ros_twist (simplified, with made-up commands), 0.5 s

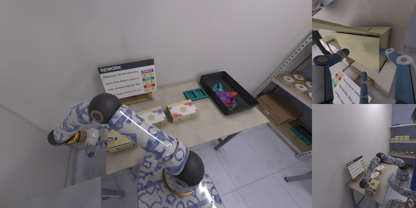R 365 309 101, 14 -64 -76, 62 65 -44, 80, tips 0 -48 147, 42 24 147, -41 24 146. Base. Camera 13 129 775, 60 -18 -78, -29 -96 0

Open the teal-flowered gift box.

twist: {linear: {x: 0.096, y: -0.010, z: 0.135}, angular: {x: 0.00, y: 0.00, z: 0.00}}
gripper: {position: 0.080}
thumb: {thumb_x: 0.000, thumb_y: 0.000, thumb_z: 0.000}
index: {index_x: 0.000, index_y: 0.000, index_z: 0.000}
middle: {middle_x: 0.000, middle_y: 0.000, middle_z: 0.000}
cmd_vel: {linear: {x: 0.000, y: 0.000}, angular: {z: 0.000}}
